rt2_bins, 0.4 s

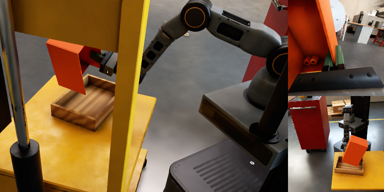R 580 424 232, 73 64 23, 56 -76 34, 4. Camera -367 872 757, 66 -51 -56, -54 -83 12

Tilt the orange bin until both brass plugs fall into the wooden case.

0 120 99 131 150 80 118 251
